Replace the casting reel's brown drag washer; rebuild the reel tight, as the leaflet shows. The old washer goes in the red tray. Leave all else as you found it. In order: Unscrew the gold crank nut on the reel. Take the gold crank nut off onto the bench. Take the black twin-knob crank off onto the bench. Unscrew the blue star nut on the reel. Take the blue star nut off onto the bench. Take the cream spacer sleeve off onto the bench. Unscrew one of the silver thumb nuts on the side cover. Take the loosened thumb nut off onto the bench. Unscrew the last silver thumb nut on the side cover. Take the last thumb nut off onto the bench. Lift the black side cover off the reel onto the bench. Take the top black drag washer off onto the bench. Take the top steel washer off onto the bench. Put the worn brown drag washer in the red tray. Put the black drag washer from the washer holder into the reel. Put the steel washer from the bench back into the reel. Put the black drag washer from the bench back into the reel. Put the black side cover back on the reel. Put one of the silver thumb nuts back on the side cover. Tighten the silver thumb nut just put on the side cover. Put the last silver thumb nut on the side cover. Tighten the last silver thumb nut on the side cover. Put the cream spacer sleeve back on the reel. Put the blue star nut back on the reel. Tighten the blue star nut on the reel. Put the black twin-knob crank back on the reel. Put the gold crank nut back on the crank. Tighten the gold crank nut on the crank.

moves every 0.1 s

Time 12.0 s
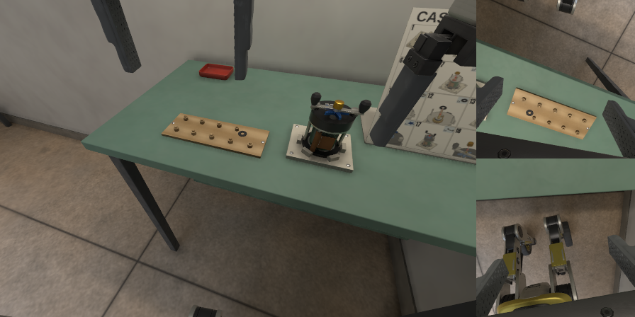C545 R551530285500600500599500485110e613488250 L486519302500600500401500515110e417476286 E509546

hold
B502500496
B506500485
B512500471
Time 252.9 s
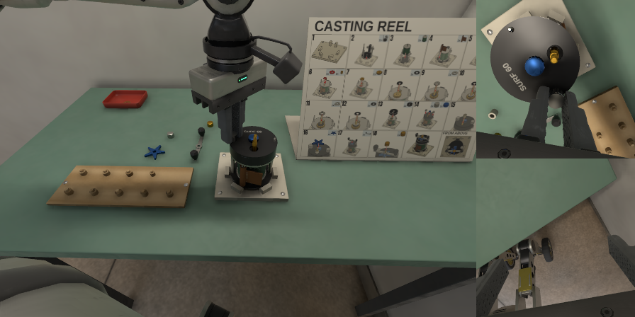C544 R617531278500600500593500463110e624504211 L498555320500600500422500437016e426497314 E522545

L500500500500554500500
L500500500500554500500
L500500500500554499500e499508503
L500500500500554499500
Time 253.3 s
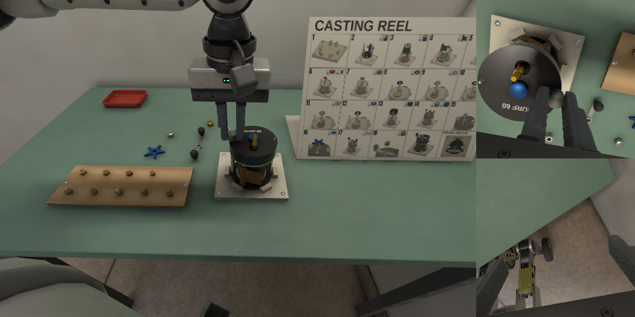C544 R616531278500600500593500463110e624504212 L498555320500600500401500513016e426500316 E522545

L500500500500554500500
L500500500500554500500e500507503
L500500500500554500500
L500500500500554500500
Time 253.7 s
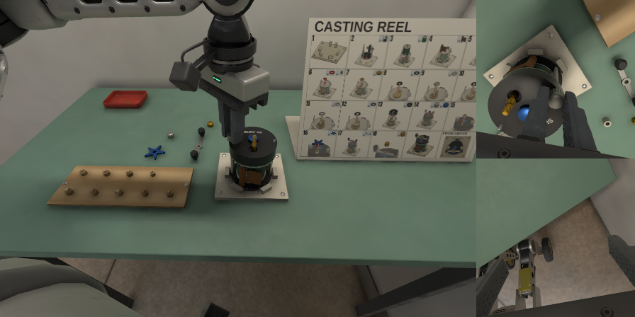C544 R617531278500600500593500463110e624504211 L498555320500600500442500581016e426504317 E522545

L500500500500554500500e500507502
L500500500500554500500
L500500500500554500500e500504501
L500500500500554500500
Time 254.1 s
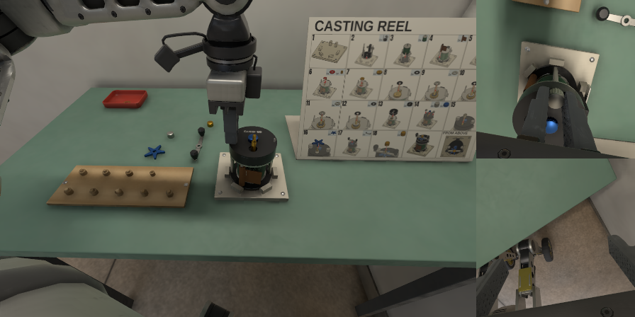C544 R617531278500600500593500463110e624504212 L498555320500600500519500598016e426506318 E522545

L500500500500554500500
L500500501500554500500
L500500501500554500500e502506502
L500500501500554500500
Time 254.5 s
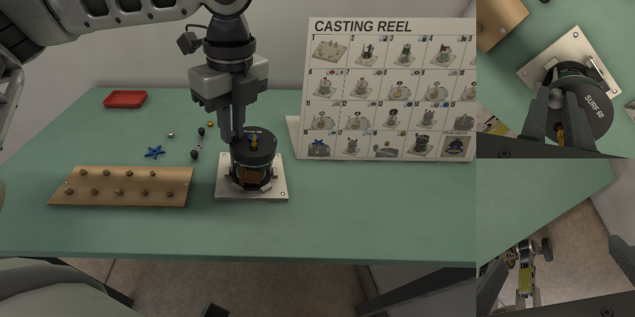C544 R616531278500600500593500463110e624504212 L498555320500600500585500553016e426510319 E522545

L501501500500554500500e501503501
L501501500500554500500
L501501500500554500500
L501501501500554500500
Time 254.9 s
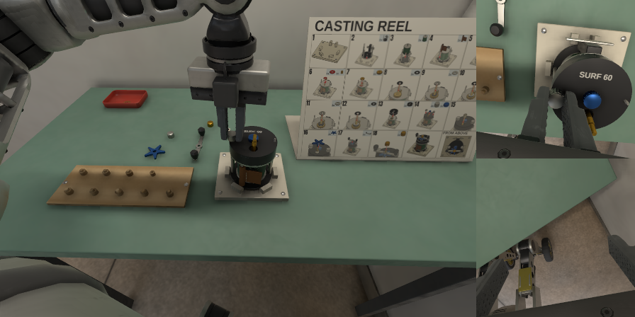C544 R617531278500600500593500463110e624504212 L498555320500600500597500474016e426512319 E522545

L501501500500554500500e500504501
L501501500500554500500
L501501500500554500500
L501501500500551500510
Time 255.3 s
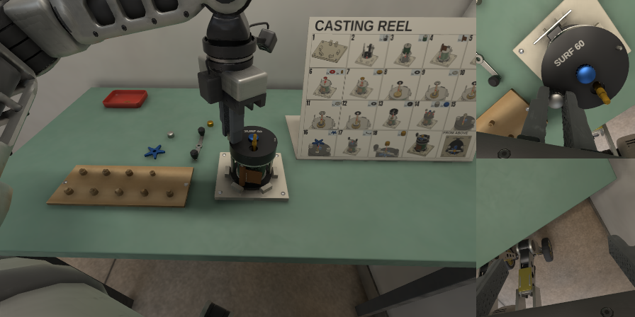C544 R617531278500600500593500463110e624504212 L498555320500600500548500412016e427514320 E522545

L501501500500532500500
L501501500500511500500
L500500500
L500500500500496500500
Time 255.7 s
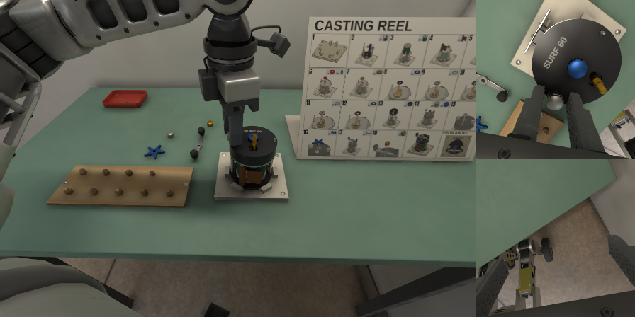C544 R617531278500600500593500463110e624504212 L498555320500600500531500405026e427516320 E522545

L500500500500475500500e499495499
L500500500500453500500
L500499500500444500500
L499500500500443500500e498493498
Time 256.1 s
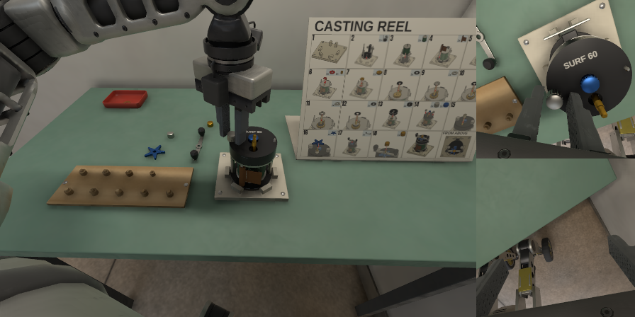C544 R617531278500600500593500463110e624504212 L498555320500600500584500446026e427514320 E522545

L499500500500442500500
L500500500500441500500
L500500500500442500500e500492498
L500500500500442500500
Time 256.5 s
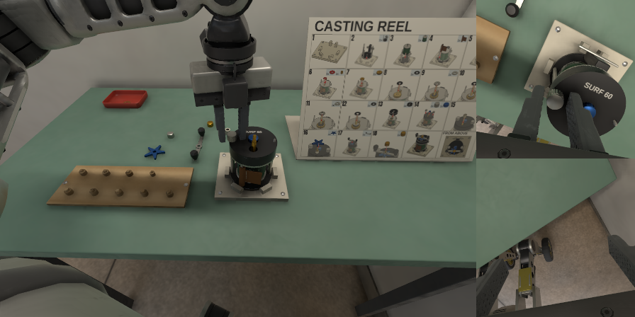C544 R617531278500600500593500463110e624504211 L498555320500600500595500530026e426511319 E522545

L500500500500442500500
L500500500500442500500e500493498
L500500500500442500500
L500500500500442500500
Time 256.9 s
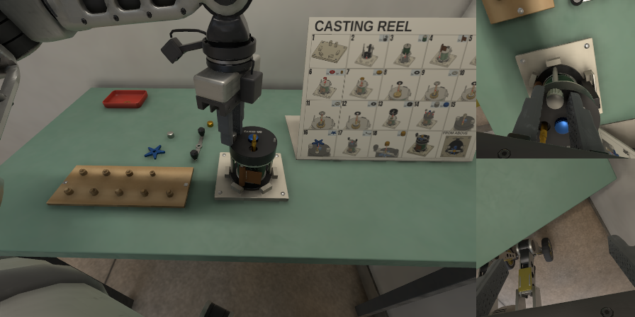C544 R617531278500600500593500463110e624504212 L498555320500600500537500593026e426508318 E522545

L500500500500442500500e500490497
L500500500500442500500
L500499500500442500500
L500500500499442500500
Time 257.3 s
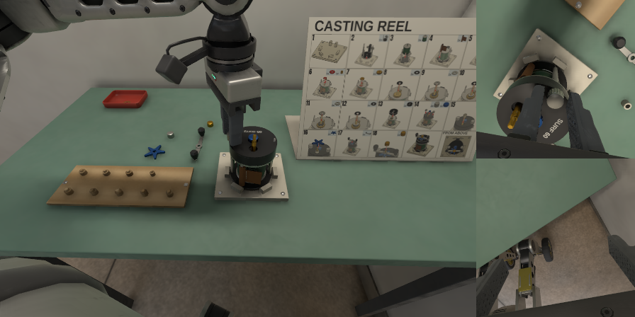C544 R617531278500600500593500463110e624504212 L498555320500600500462500593026e426505317 E522545

L500500500499441500500e500491497
L500500500500441500500
L500500499500442500500
L500500499500442500500e500490496
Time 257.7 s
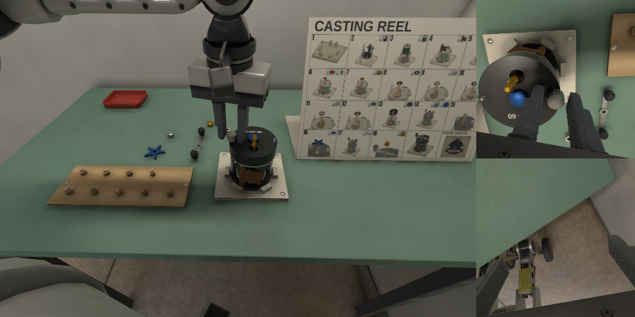C544 R617531278500600500593500463110e624504212 L498556320500600500402500519026e425502316 E522545

L500500500500442500500
L500500500500442500500
L500500500500442500500
L500500500500442500500e502490496
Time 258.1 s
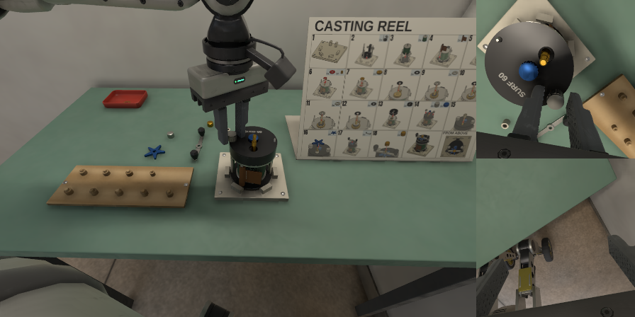C544 R617531278500600500593500463110e624504212 L498555320500600500423500436026e426498315 E522545

L501500500500442500500
L500500500500446500500
L500500500500466500500
L500500500500488500500
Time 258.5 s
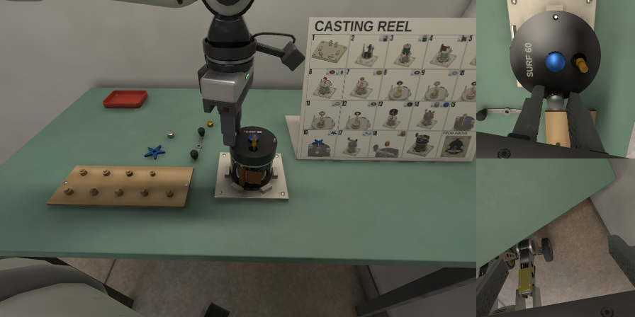C544 R617531278500600500593500463110e624504212 L498555320500600500474500403026e426495313 E522545

hold
hold
L500500500500500500474
hold
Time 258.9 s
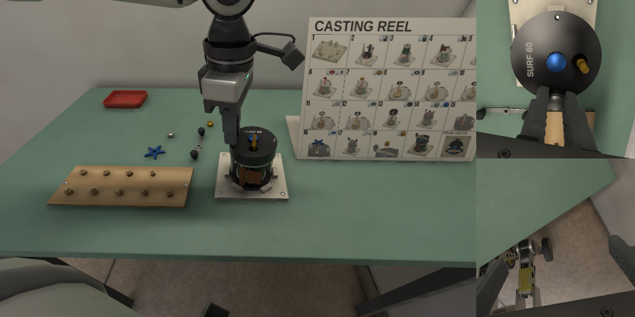C544 R617531278500600500593500463110e624504212 L498556320500600500476500403016e426495313 E522545

hold
hold
L500500500500513500500e500499499
L500500500500534500500
L500500500500549500500
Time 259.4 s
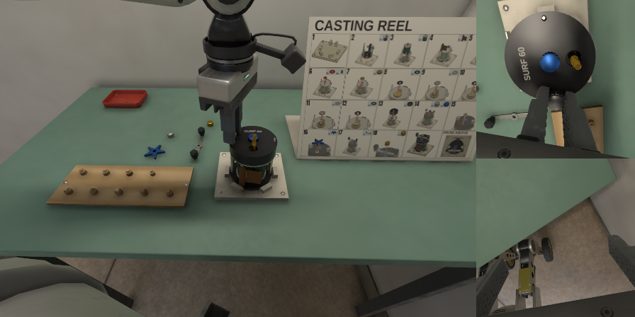C544 R617531278500600500593500463110e624504212 L498555320500600500453500412016e426495313 E522545

L499500500500553500500
L500500500500554500500e499507503
L500500500500554500500
L500500500500554500500
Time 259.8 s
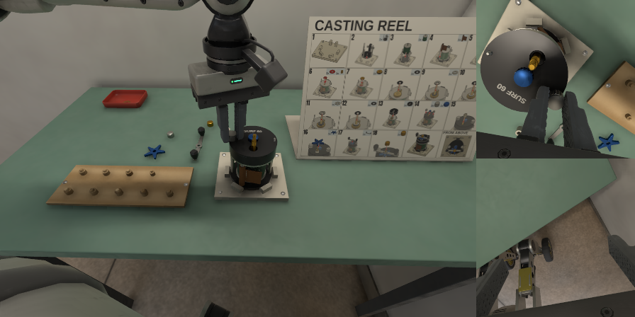C544 R617531278500600500593500463110e624504212 L498555320500600500404500473016e426499315 E522545

L500500500500554500500e499507503
L500500500500554500500
L500500500500554500500
L500500500500554499500e499507502
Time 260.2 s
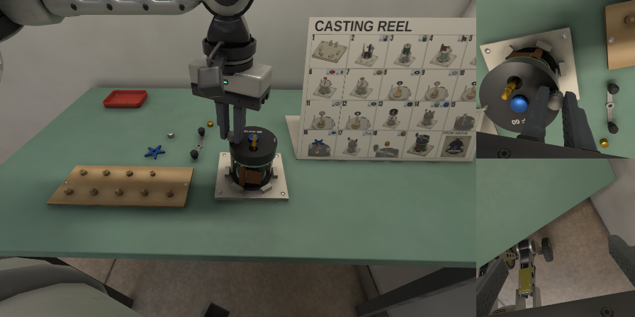C544 R616531278500600500593500463110e624504212 L497556320500600500414500552016e426503317 E522545

L500500500500554500500
L500500501500554500500
L500500501500554500500e500506502
L500500500500554500500
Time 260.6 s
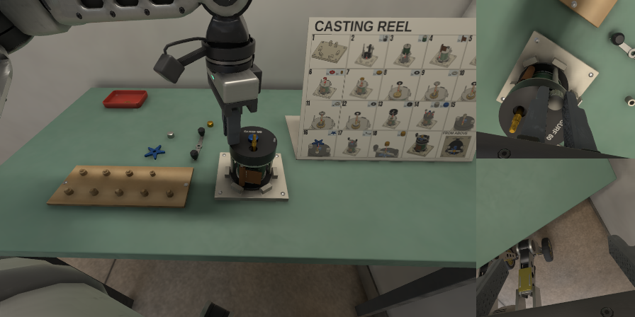C544 R617531278500600500593500463110e624504212 L497556320500600500479500598016e425506318 E522545

L500500500500554500500
L500500500500554500500e501507502
L500500500500554500500
L501500500500555500500e501503501
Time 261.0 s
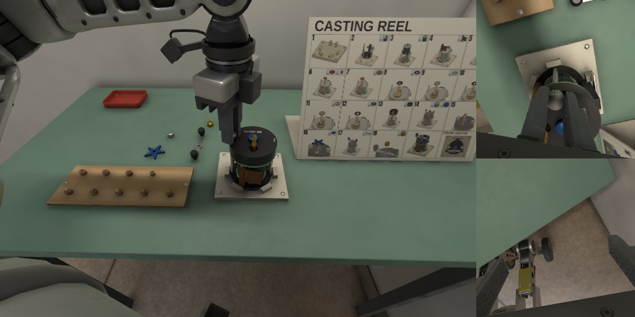C544 R617531278500600500593500463110e624504212 L497556320500600500557500582016e426509318 E522545

L501500500500555500500
L501500500500554500500
L500500500500554500500
L500500500500554500500e500504501
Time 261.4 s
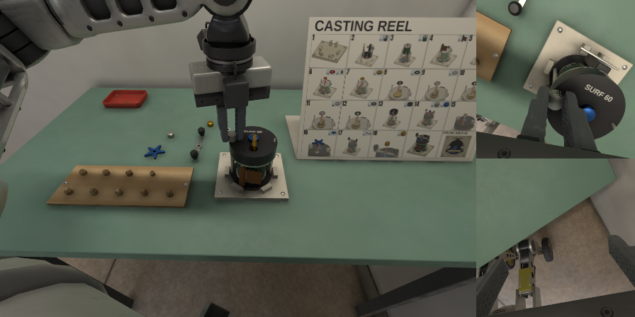C544 R617531278500600500593500463110e624504212 L497556320500600500599500514016e426512319 E522545

L500500500500554500500
L500500500500554500500
L500500500500554500500
L500500500500554500500e501504501
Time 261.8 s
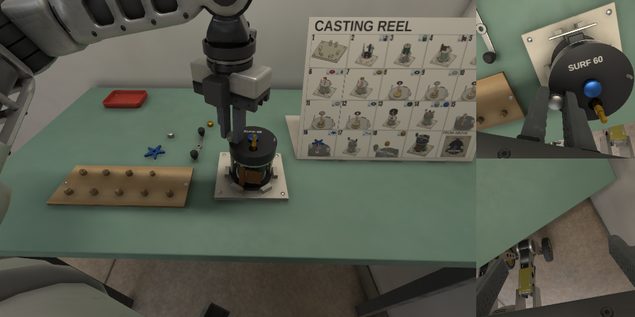C544 R617531278500600500593500463110e624504212 L498556320500600500578500438016e427514320 E522545

L500500500500554500500
L500500500500542500510
L500500500500520500500
hold
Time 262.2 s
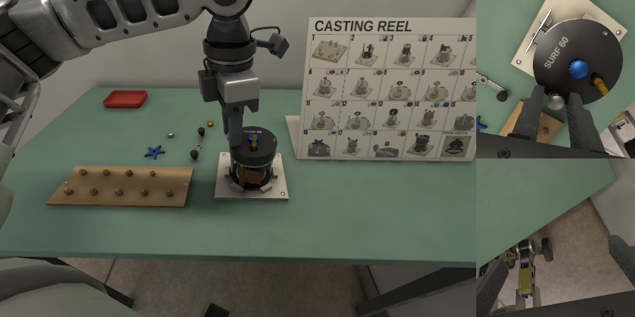C544 R616531278500600500593500463110e624504212 L498556320500600500531500405026e427516320 E522545

hold
L500500500500487500500
L500500500500464500500e500495499
L500500500500447500500
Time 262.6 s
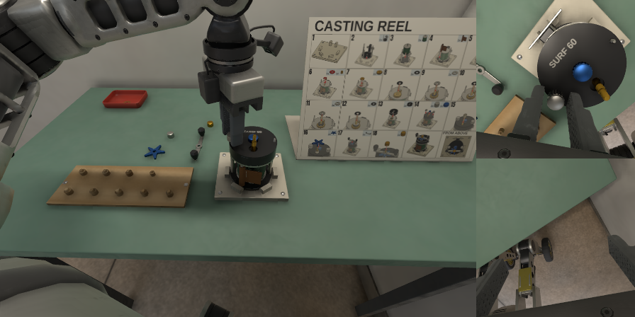C544 R617531278500600500593500463110e624504212 L498556320500600500553500415026e427515320 E522545

L500499500500442500500e498492498
L499500500500442500500
L499500501500442500500
L500500500500442500500e499492498
